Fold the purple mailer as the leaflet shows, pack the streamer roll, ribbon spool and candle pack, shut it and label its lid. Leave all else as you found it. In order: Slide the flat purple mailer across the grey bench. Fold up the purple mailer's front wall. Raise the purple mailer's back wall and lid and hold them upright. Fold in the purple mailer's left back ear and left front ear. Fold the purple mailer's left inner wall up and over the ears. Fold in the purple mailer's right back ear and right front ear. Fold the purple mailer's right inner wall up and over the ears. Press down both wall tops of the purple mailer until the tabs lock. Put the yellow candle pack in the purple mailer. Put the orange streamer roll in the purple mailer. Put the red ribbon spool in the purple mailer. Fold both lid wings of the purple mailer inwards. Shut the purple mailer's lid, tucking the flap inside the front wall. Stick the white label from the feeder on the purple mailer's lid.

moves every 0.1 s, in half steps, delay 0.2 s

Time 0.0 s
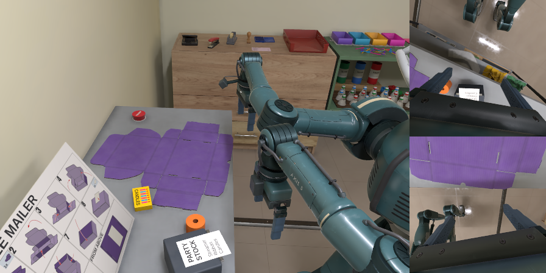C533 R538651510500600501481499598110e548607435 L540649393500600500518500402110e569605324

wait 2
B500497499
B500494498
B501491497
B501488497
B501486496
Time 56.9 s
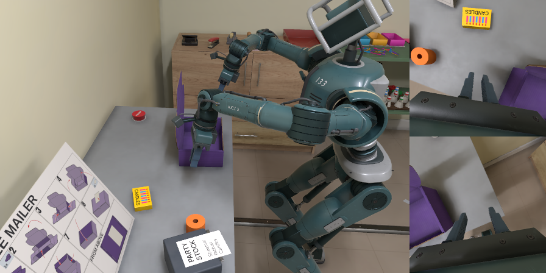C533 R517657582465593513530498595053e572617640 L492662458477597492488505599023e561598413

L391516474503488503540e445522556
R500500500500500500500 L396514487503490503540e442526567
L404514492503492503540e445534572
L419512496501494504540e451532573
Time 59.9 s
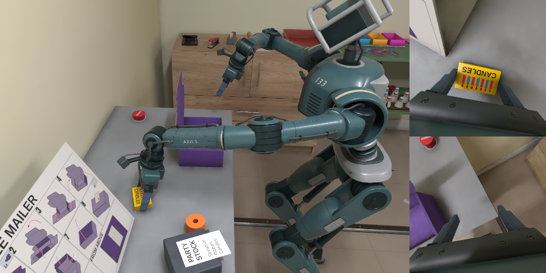C533 R519656586462591514533500594086e577617643 L454684446474596493475500597087e541619435

L500450500
hold
hold
L500500500
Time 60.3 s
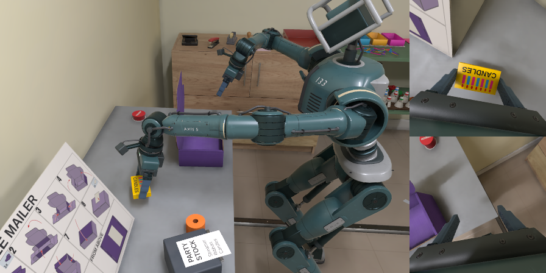C533 R520656586461591514533500594086e577617643 L454673446474596493475500597087e542612435

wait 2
L532472513500488500500
L566448528500476500500
L593448536500466502500e547436446
L608466541500460500500e547442454
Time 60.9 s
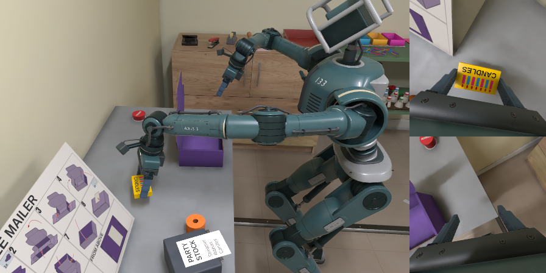C533 R519657586462591514533500594086e577617643 L456671447474596492472500596087e543610432

L615474545500458498500e541452466
L614474547500456500500e537458475
L611476552502454500500e526462490
L605478562501452498500e514464507
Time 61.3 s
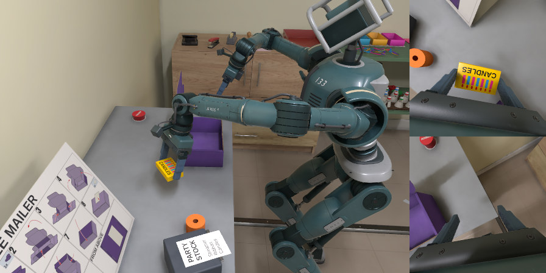C533 R519656586462591514533500594086e577617643 L478662456476596485446500584087e553597422

L583486583500450498500e489466542
L557494604500450498500e468470573
L527502617500452498500e454480601
L504508622502454500500e451494614
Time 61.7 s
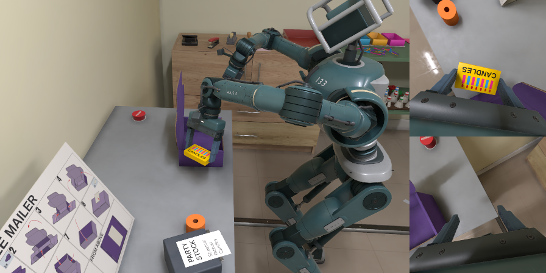C533 R520656586462591514533500594086e577617643 L502658473484596477417500556087e554588429

L492514623502456500500e454508622
L487514622500458500500e461518624
L487516620500460500500e471526622
L489524611502462500500e479536614
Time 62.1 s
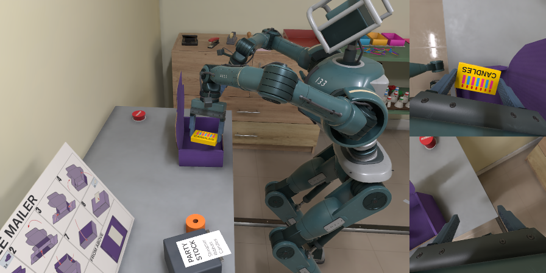C533 R519656586462591514533500594086e577617643 L503659496492596473404500528087e546588448

L494548571500476500500e487540575
L497570530500490502500
L497580505
L498576499
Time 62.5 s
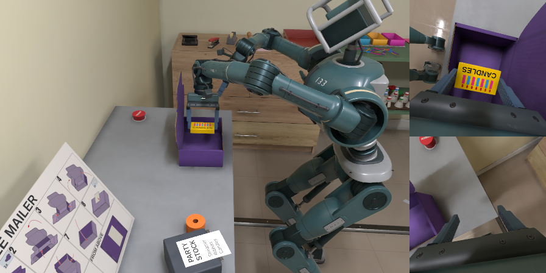C533 R519657586462591514533500594086e577617643 L501666518500596472400501502087e541595472

L500560500
L500542500500500500512e496518507
L500520500
L500506500
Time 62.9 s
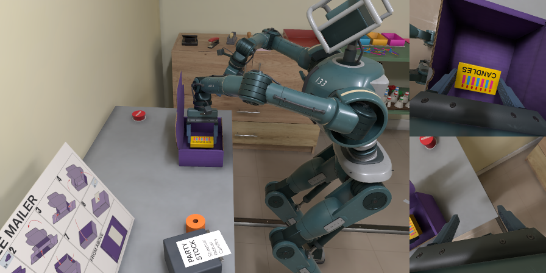C533 R519656586462591514533500594086e577617643 L501682519500596472400500501087e538604473

hold
hold
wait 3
L500460500
L500420500
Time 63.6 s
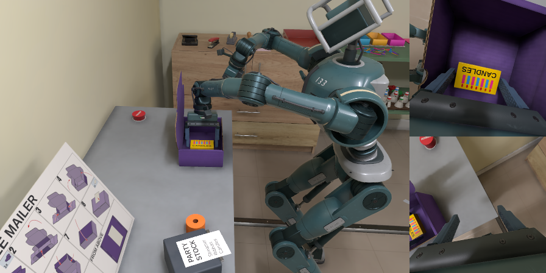C533 R519656586462591514533500594086e577617643 L501685519500596472400500501099e538605474

L502404500e516450490
L502412489502500500484e517450484
L505438443506496501500e515456431
L510466393510492500500e517464381
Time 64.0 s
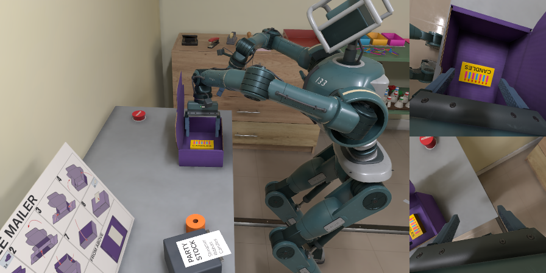C533 R520656586462591514533500594086e577617643 L501671519500596472400500501099e540598473

L513480370513492501500e527474360
R500500500 L513484370513492501500e538484364
L511482370513490501500e546494372
L501482372514490499500e551504383
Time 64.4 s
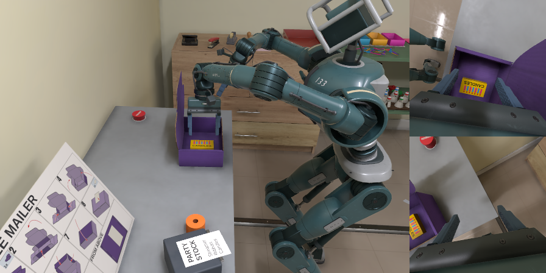C533 R519656586462591514533500594086e577617643 L502661500500598479400499496083e544590450

L468488388516488500500e536518418
L430494412516488500500
L400500449515490501500
L387504483511490502500
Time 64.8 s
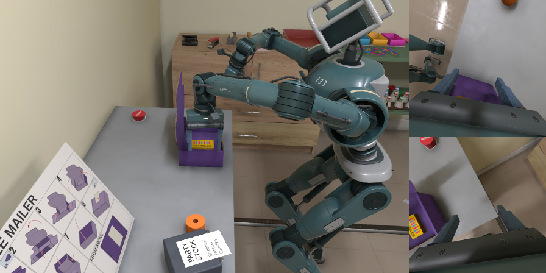C533 R520656586461591514533500594086e577617643 L501657473500600491401499488083e554590426

L420478500506494501500e463512554
L468446503e489484533
L495448503
hold
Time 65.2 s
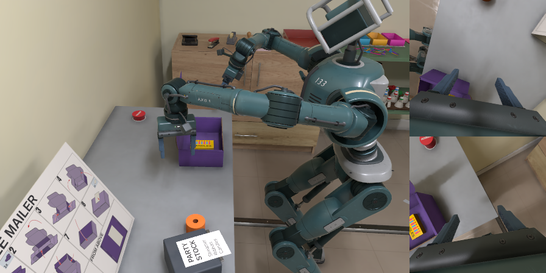C533 R519657586462591514533500594086e577617643 L480656466501600500402501482083e547597432

hold
L500502500
hold
B501500507
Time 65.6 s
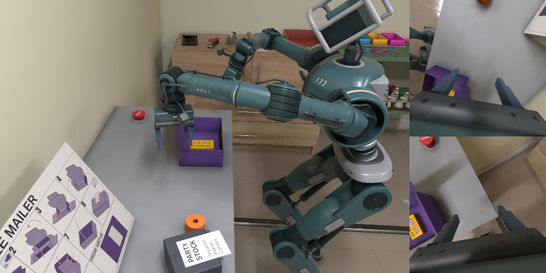C533 R519656586462591514533500594086e577617643 L480649466500600500402500482083e548594434

B504500522
B508499539
B511499553
B512499561
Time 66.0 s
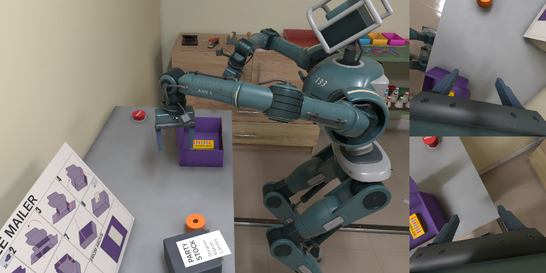C533 R517656583461591512531500595086e573617641 L481649462500600500402500479083e549594431

B512499563
B511499560
B510500551
B508500537
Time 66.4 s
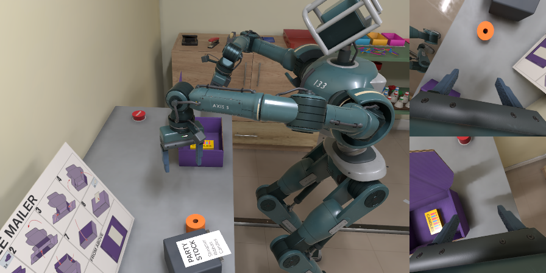C533 R503656563460591506513500599086e547617630 L488649437500600500407500462083e562594419

B504500520
hold
hold
hold
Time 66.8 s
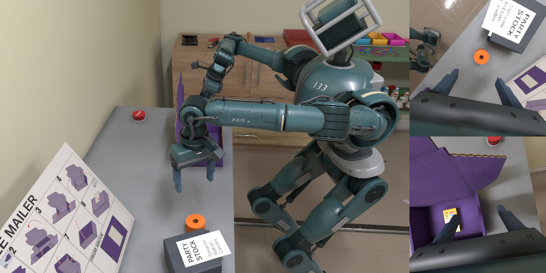C533 R495657548459591501501500600086e531617620 L496649421500600500413500451083e571594412

hold
hold
R514498552500504500500 L501532487
R526496605500508500500 L503564477
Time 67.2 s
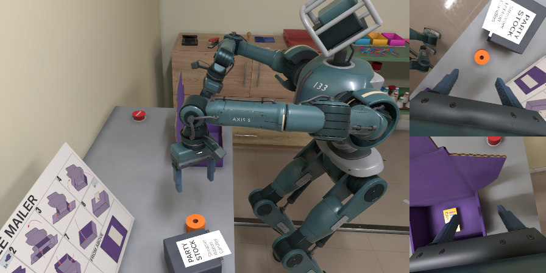C533 R496656548459591501502500600086e532617620 L496649422500600500412500452083e571594412

R531496624500512500500 L504576472
R522498622500512500500 L502570473500498500500e501526487
R487500612500512500500 L502544483e501514494
R447502597500514500500 L501512496
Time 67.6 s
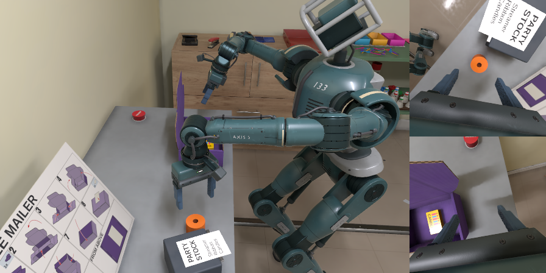C533 R501656569459591503508500600086e545619634 L496662417500600500413500451083e571600409

R408504565501514498500
R384506529502512500500
R373508509500512500500
R371510503500512500500e426492445
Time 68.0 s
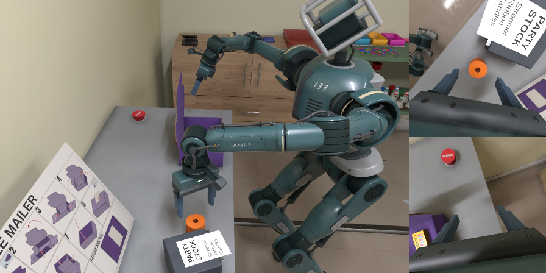C533 R487656588460591507518500598086e556621641 L496666416500600500413500451083e571601409

R371514493500510502500e421492434 L500500500
R372518481500510502500e421496424
R377526467500510502500
R381528458500510502500
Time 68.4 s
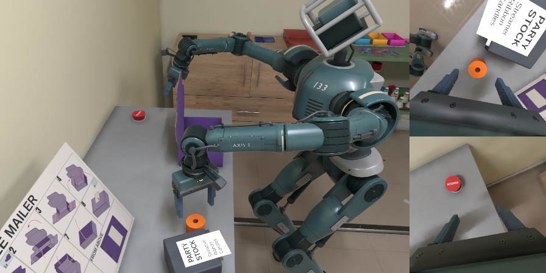C533 R459659588461592510526500597086e540620630 L496666416500600500413500451083e571601409

R395530457500510502500
R408528456500508502500
R428522463500506502500
R462510478
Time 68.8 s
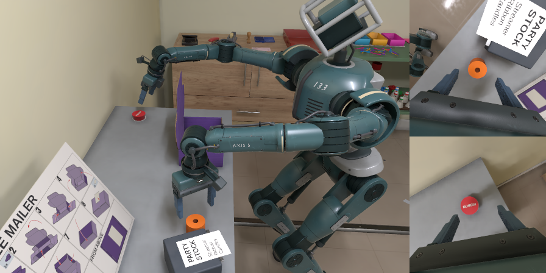C533 R435665581463592514534500594086e524621609 L496666416500600500413500451083e571601409

R489502490
hold
hold
hold
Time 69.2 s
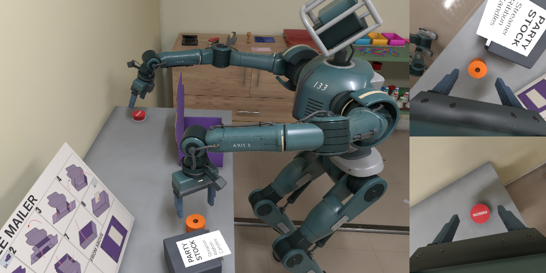C533 R428667578462591515535499594086e519622596 L496666416500600500413500451083e571601409

R497534503500502500500 L500536502
R496566507498506500500 L501570504
R497576505 L500576502500498500500
R500564500500502500488 L500562500500498500484
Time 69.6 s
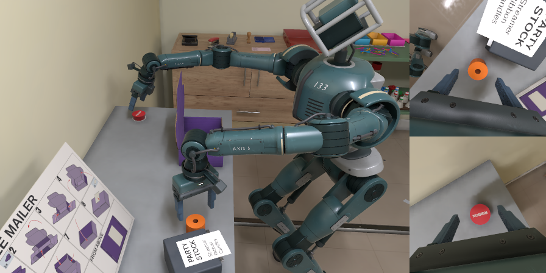C533 R428672578462591515536500593086e519623595 L497671416500600500413501451083e571603408

R500544500 L500544500
R500528500 L500528500e497506503
R500514500 L500512500
hold
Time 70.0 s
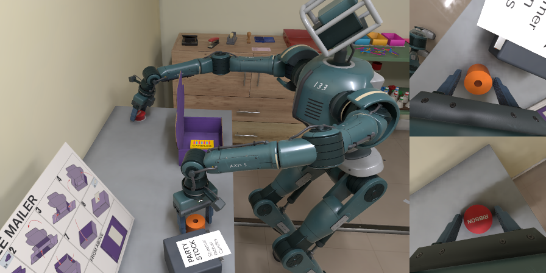C533 R427684579463591516538500592074e519630594 L496683416501600500413501450068e569609408

hold
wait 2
R500502500500500500482 L500500500498500500482
hold
hold
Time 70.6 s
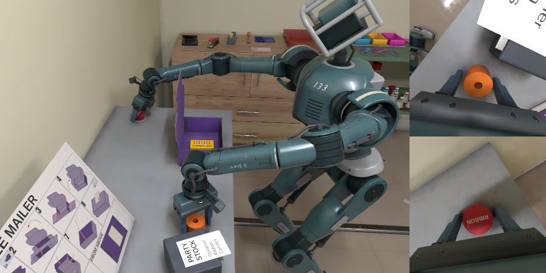C533 R428685579463591516538500593074e519630594 L497684416500600500413501450067e569609408

hold
R500502498500500500497
hold
hold
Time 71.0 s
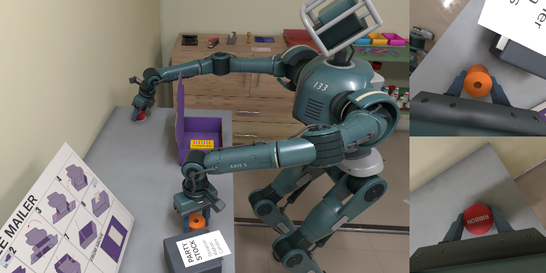C533 R428685579462591516538499592058e519630594 L497684416500600500413500450050e569609408

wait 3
R500496498 L500494500
R500484498 L500484500
R500460500 L500462500
R500432500 L500434500
R500436500 L500436500
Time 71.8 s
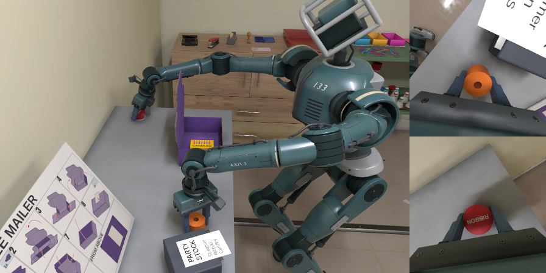C533 R428683579463591516538499593058e519630595 L497682416500600500413500450050e569608408

R500468500 L500468500
L500496500502500500500
L498500500
hold
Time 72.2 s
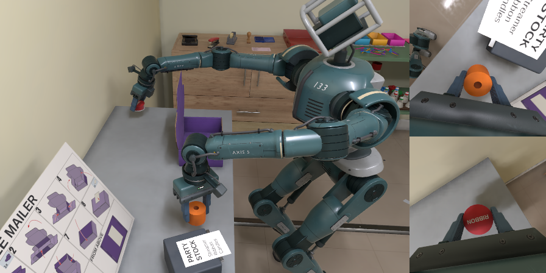C533 R428673579462591516538500592058e519625595 L497672416500600500413500450050e571604408

L501488522
L502468561e497470515
L502460598e490460527
R500500502 L506474622e483468533
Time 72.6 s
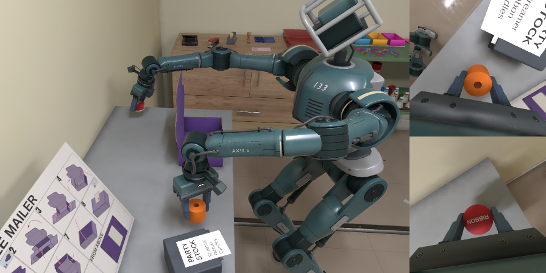C533 R427673578463591516538500592058e519625595 L497670420500600500413500450050e571604408

L506488632e475476541
L507492634e470480548
L505490634500502500500e468482555
L505490634e467484561
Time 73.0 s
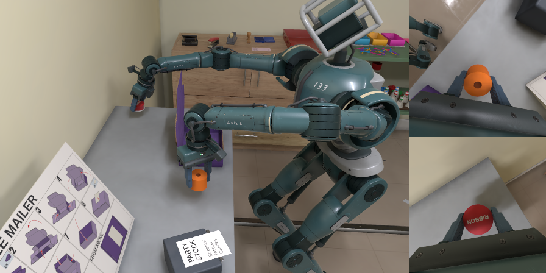C533 R428673579463591516538500592058e519625595 L498665446500600500413500450050e567597415

L507490634e466486567
L506490632e466488576
L505490634e468492583
L505490634e471496589
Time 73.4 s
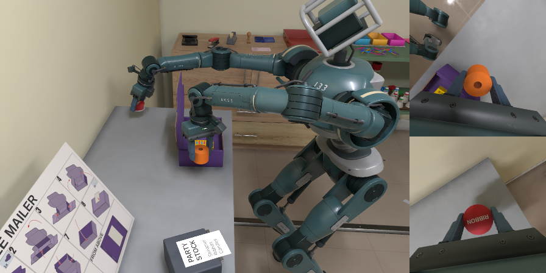C533 R428673579463591516538500592058e519625595 L500663476500600500413500451050e559593429

L506510612e475508576
L505544573e479522550
L500572537e483534524
L499584513e484540510
